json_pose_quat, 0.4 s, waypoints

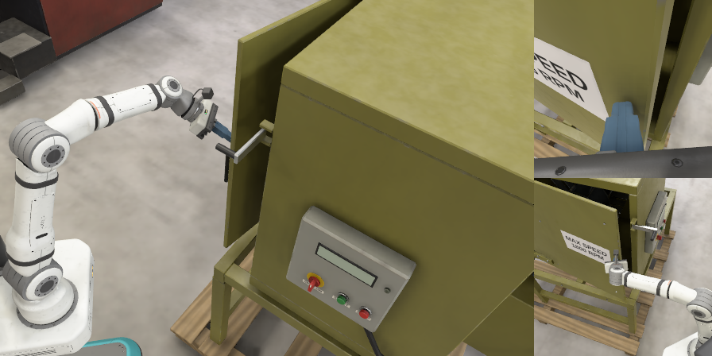R 614 257 1361, 77 -25 -58, -31 -95 0, 0. Camera 413 -728 2291, 22 64 -73, 97 -21 11
{"arm": {"position": [0.614, 0.257, 1.361], "rotation": [0.072, 0.877, -0.141, 0.453], "gripper": 0.000}}

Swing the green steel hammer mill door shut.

{"arm": {"position": [0.656, 0.204, 1.361], "rotation": [0.106, 0.860, -0.203, 0.456]}}
